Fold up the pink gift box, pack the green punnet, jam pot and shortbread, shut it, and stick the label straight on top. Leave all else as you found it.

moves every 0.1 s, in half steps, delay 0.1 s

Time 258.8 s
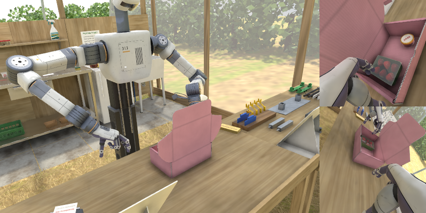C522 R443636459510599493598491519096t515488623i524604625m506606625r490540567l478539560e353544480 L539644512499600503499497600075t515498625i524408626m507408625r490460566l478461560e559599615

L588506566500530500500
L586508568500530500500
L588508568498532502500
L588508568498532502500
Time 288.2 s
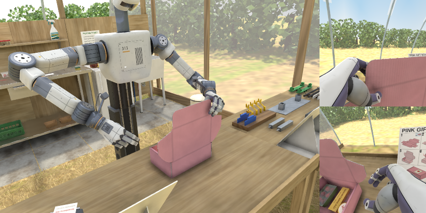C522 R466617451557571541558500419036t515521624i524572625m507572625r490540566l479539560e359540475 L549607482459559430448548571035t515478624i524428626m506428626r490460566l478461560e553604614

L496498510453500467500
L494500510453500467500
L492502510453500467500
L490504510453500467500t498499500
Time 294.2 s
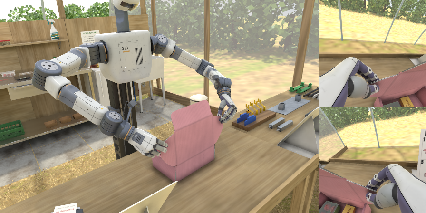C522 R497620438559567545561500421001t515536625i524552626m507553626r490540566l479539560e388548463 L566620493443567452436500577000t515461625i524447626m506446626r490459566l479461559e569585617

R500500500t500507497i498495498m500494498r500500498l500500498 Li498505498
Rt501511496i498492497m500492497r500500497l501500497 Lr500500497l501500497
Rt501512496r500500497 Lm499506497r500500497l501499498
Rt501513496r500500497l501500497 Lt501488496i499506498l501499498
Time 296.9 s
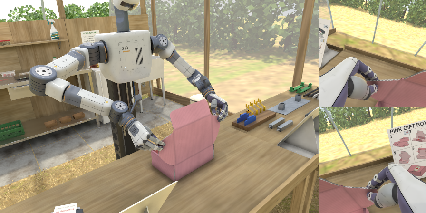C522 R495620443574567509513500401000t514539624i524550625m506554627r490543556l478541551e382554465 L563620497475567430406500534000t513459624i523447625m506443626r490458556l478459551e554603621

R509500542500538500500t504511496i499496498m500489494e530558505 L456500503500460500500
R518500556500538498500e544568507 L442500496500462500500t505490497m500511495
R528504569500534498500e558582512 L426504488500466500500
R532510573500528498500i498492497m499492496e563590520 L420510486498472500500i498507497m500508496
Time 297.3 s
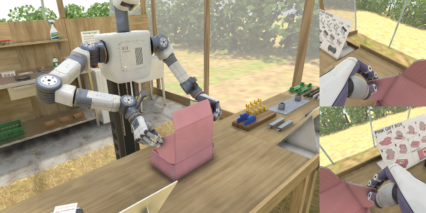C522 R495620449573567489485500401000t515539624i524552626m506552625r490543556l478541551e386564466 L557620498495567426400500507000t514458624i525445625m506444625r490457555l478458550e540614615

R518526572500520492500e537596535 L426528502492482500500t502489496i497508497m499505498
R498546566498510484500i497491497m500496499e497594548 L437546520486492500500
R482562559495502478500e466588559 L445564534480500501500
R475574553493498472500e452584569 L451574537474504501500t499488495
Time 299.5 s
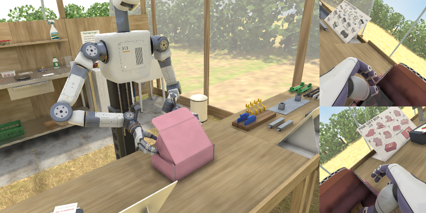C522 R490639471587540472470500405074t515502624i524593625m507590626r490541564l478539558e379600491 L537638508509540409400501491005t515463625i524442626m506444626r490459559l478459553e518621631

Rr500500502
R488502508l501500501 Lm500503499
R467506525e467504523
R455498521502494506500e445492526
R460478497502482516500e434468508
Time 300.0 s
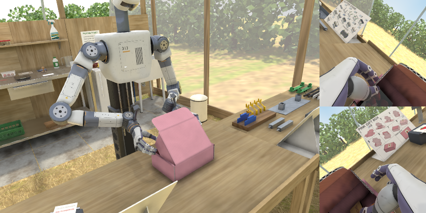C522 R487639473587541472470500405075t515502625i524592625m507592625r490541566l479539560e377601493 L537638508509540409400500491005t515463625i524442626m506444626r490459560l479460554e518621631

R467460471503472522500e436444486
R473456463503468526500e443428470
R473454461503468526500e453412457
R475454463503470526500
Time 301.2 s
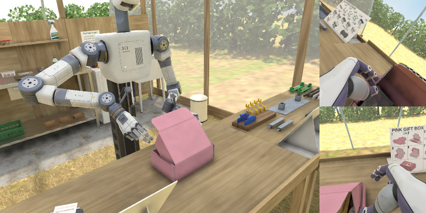C522 R480618462561577517530497405075t515502625i524592625m507592625r490541566l479539560e361566478 L537638508508540409400501491005t515463625i524442626m506444626r490459560l479460554e518621631

R532462487491466522500
R532462487491466522500
R536464495491466520500
R542470507488468518500e553476471
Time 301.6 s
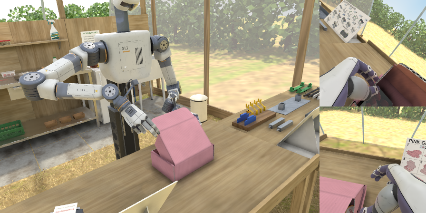C522 R486610459543587524552498415075t515502625i524592625m507592625r490541566l479539560e369560471 L537638508508540409400501491005t515463625i524442626m506444626r490459560l479460554e518621631

R553478531484468516500e561482470
R566484554480468515500
R572490570480468513500
R574492576478468511500
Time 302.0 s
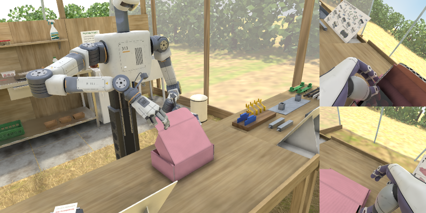C522 R496605464527593523571497429075t515502625i524592625m507592625r490541566l479539560e382556466 L537638508508540409400501491005t515463625i524442626m506444626r490459560l479460554e518621631

R574490576478468509500
R576490578476468509500e602496487
R572494574478470511500e606490493
R566498570480472509500e598490499
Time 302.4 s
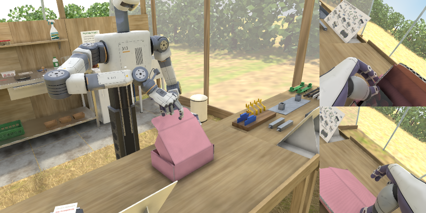C522 R510604480516598513585493448075t515502625i524592625m507592625r490541566l479539560e401557462 L537638508508540409400501491005t515463625i524442626m506444626r490459560l479460554e518621631

R546512559486480506500
R515530540492490502500
R493536520
R490522506
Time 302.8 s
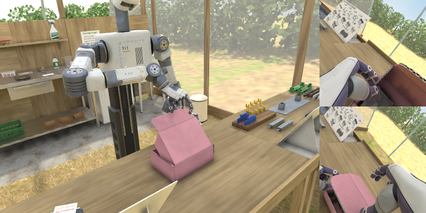C522 R519606491510599504592492461075t515502625i524592625m507592625r490541566l479539560e416557463 L537638508508540409400500491005t515463625i524442626m506444626r490459560l479460554e518621631

hold
hold
hold
hold
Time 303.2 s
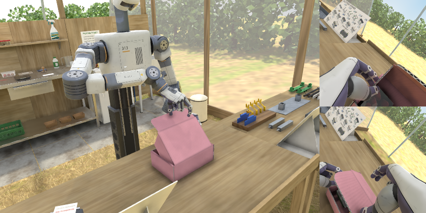C522 R518609492510599504592492462075t515502625i524592625m507592625r490541566l479539560e415559463 L537638508508540409400500491005t515463625i524442626m506444626r490459560l479460554e518621631

Rt500500499
R500502498
hold
hold
Rt500500501
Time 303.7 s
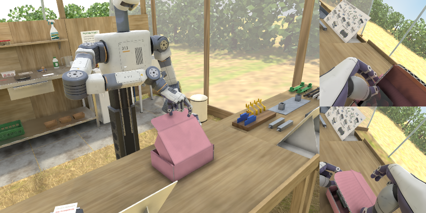C522 R518609492510599504592492461075t515502624i524592625m507592625r490541566l479539560e415559463 L537638508508540409400500491005t515463625i524442626m506444626r490459560l479460554e518621631

R500500498
Lm500502499r500500501
Lt500497499i499503499m500501500
Lt501500500i500501500m500501500r500500499
Lt500502500i500498500m500498500r500500499
Lt500504500i500496500m500495500
Lt499510499i500490499m500489499r500500502l500500501
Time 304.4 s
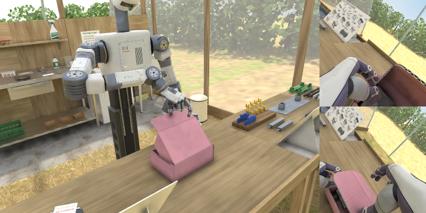C522 R518609492510599504592492461075t515502625i524592625m507592625r490541566l479539560e415559463 L537639508508541409400500492008t516465625i524440626m506443626r490459560l479460554e518621631

Lt499520499i500482499m500480500l500500502
Rt500500499 Lt500527499i499478500m500474500
Li499481500m500480500r500500502l500500502
hold
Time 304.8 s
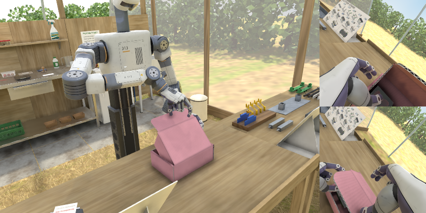C522 R518609492510599504592492461074t515502624i524592625m507592625r490541566l479539560e415559463 L537639508507541409400500492054t515488625i524419626m506418626r490459562l479460556e518621631

Rt500499500 Lr499500502l500500502
Lt500501500r499500502
Ll500500502
L494502514r500500502
L483506538r500501501
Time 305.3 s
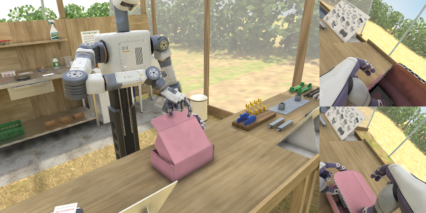C522 R518609492510599504592492461074t515502624i524592625m507592625r490541566l479539560e415559463 L537639508507541409400500492068t515495624i523412626m506412625r490459564l478460559e518621631

L491502552504506500500l501501501
L517488550512518500500r500501501
L541474539518528500500
L549468535522534499500e621428545
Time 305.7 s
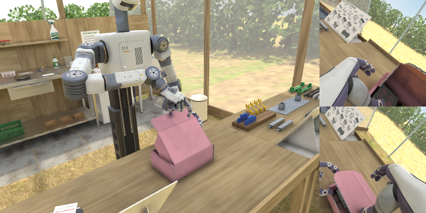C522 R518609492511599504592492461075t515502624i524592625m507592625r490541566l479539560e415559463 L536639516503544410400501497068t515495624i523412626m506412625r490460566l479461560e521618640

L547472527522534497500e621420533
L543476519520534493500e611416521
R498500500 L538482509518534492500
Rt500500501 L536488497516534488500
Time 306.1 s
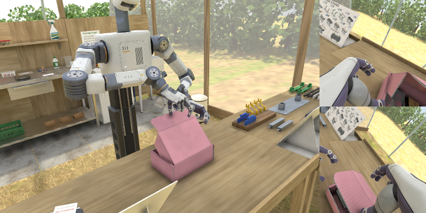C522 R518609492510599504592492461075t515501624i524592625m507592625r490541566l479539560e415559463 L544633522484557419402501521068t515495624i523412626m506412625r490460566l479461560e544602647

L534494487514534488500
L534494483514536486500
Rt500499500 L532494485514536486500
L532494485514534486500
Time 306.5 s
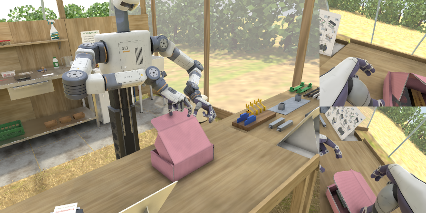C522 R518609492510599504592492461075t515502625i524592625m507592625r490541566l479539560e415559463 L551632521471566431410506544068t515495624i523412626m506412625r490460566l479461560e558589645

L532494485514534486500
Rt500499499 L532492483512534488500
L532494483512534488500
L530494483514534486500
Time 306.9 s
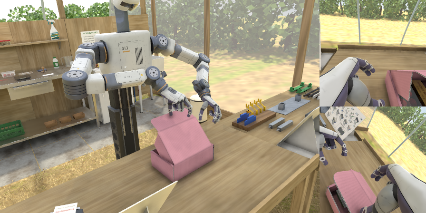C522 R518609492510599504592492461075t515502625i524592625m507592625r490541566l479539560e415559463 L557631518463575446424509565068t515495624i523412626m506412625r490460566l479461560e568578640

L528494483514534486500
L525494481512536486500
L521496473508536486500e530440443
L513500466502534488500e526444433
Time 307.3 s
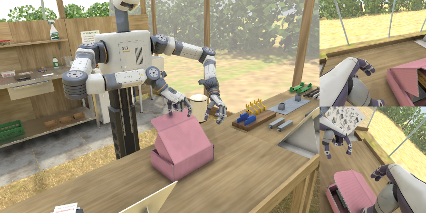C522 R518609492510599504592492461075t515502624i524592625m507592625r490541566l479539560e415559463 L562630516459583462443509582068t515495624i523412626m506412625r490460566l479461560e576566632

L509502462498532488500e520452431
L507502464498530488500e512470442
L507502466498526488500e503500460
L505502466498526490500e495530470
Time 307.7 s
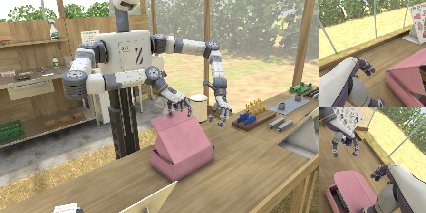C522 R518609492510599504592492461075t515501624i524592625m507592625r490541566l479539560e415559463 L565631509459587472464513592068t515495624i523412626m506412625r490460566l479461560e580556619

Rt499500500 L505504462498532490500e489546468
L505504456496536488500
L507504454496538486500
L507504454496538486500
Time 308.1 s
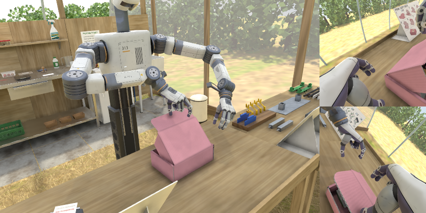C522 R518609492510599504592492461075t515501624i524592625m507592625r490541566l479539560e415559463 L566631501460589479485517597068t515495624i523412626m506412625r490460566l479461560e578564612

Rt501501500 L507502454496538486500
L503504454494536486500
L497506458492534484500
L489510464490532482500
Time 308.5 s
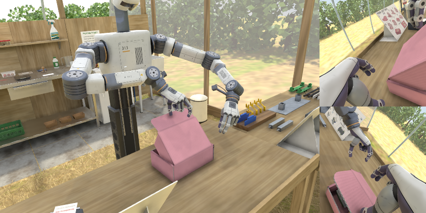C522 R518609492510599504592492461075t515502624i524592625m507592625r490541566l479539560e415559463 L568632492464592486513520597068t515495624i523412626m506412625r490460566l479461560e575571599

Rt500500501 L481514469487530478500
L473520473483528476500
L469520475481526477500
Rt500499500 L469520477481524477500e489512480
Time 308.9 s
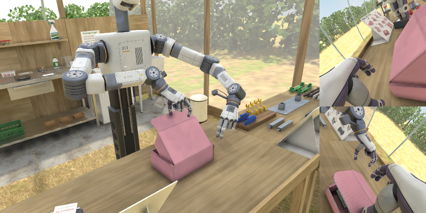C522 R518609492510599504592492461074t515503625i524592625m507592625r490541566l479539560e415559463 L564635486474595484536525590068t515495624i523412626m506412625r490460566l479461560e571574590

L469520477481526477500
L469520475481526477500
L467520475483526476500
Rt500499499 L469522477483526476500
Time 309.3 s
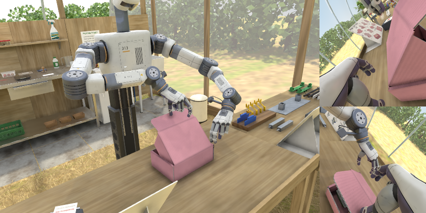C522 R518609492510599504592492461074t515503625i524592625m507592625r490541566l479539560e415559463 L559639480486596475556528578068t515495624i523412626m506412625r490460566l479461560e569578586

L469520477481526477500
Rt500498499 L471524477483524478500
L475532477486520482500
L479546479490514488500
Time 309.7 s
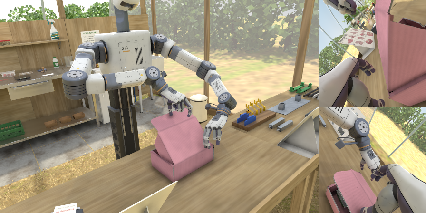C522 R518609492510599504592492461075t515502624i524592625m507592625r490541566l479539560e415559463 L553643475497594465573526563068t515495624i523412626m506412625r490460566l479461560e565581582

Rt500499500 L485558480
L492554484
L496534492
hold
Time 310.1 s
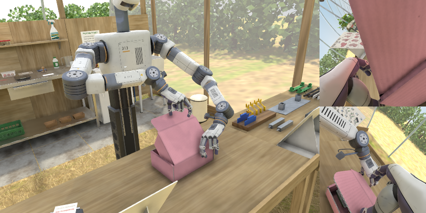C522 R518609492510599504592492461075t515501624i524592625m507592625r490541566l479539560e415559463 L550654471499592461578525557068t515495624i523412626m506412625r490460566l479461560e557587576

hold
Rt500500501
hold
R494508504498502498500 L500500502
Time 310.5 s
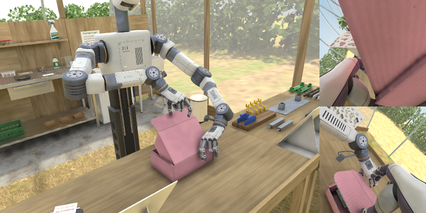C522 R518609492510599504592492461075t515501624i524592625m507592625r490541566l479539560e415559463 L550655471499592461578525557068t515495624i523412626m506412625r490460566l479461560e557588575

R484526512490504492500 L496500504500502500500
R480546517480506485500 L494500508
R488562508473504481500
R504568494473502479500t499500499e489562520
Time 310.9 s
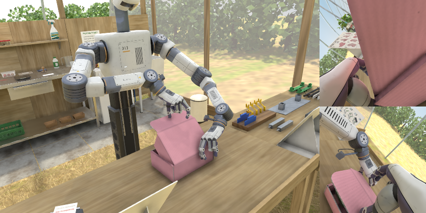C522 R516613493515599497590485460075t515501625i524592625m507592625r490541566l479539560e413564464 L549655471499592461579525557068t515495624i523412626m506412625r490460566l479461560e557588576

R519568475471500479500e493558522 L498502500e504494498
R529560463480500485500t499501499e500544518
R533546457498500500500e514512506
R529530461516500512500e524482493 Li501500500
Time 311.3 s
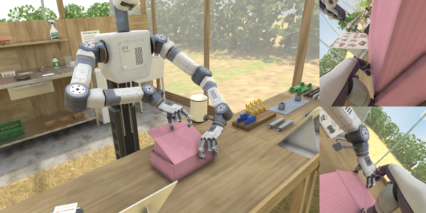C522 R519625489528594481587467463076t515501624i524592625m507592625r490541566l479539560e411575468 L549655472499592461578525557068t515495624i523412626m506412625r490460566l479461560e558587576

R517516478524500515500e522470489 Li501500499
R504510496524500517500
R496508504522500517500t501500501 Li501500500
R496508506520500513500 Li501500500
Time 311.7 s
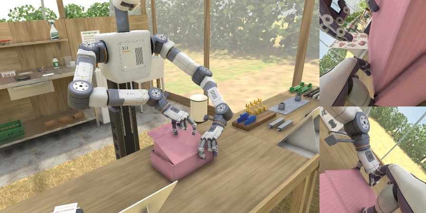C522 R523630485518598494590481460074t514503624i524592625m507592625r490541566l479539560e416570467 L549655472499592462578525557067t515495624i523412625m506412625r490460566l479461560e558587576

R498506504512500508500 Li501500500
Rt502497500
Rt502496500
Li499500500
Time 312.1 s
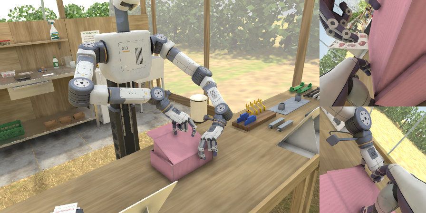C522 R522631486511599503591491459072t514504625i524592625m507592625r490541566l479539560e417568466 L549655472499592461579525557068t515495624i524412625m506412625r490460566l479461560e558587576

Rt502496500
R500500500t502496499
R498498500t502491499i500504500m500504500
R494482508494500496500t502480496i500511500m500515500 L498500502
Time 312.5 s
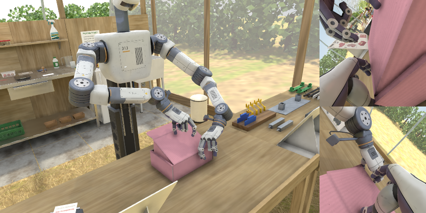C522 R522631486511599503591491459074t515502625i524592625m507592625r490541566l479539560e417568466 L549655472499592461579525557068t515495624i523412625m506412625r490460566l479461560e558587576

R489464520488500490500t502479496 L496500506
R473460543480500485500t501484495
R458468563476500483500t500493497i500504499e472524505
R448476575473500481500t499500500e474534511
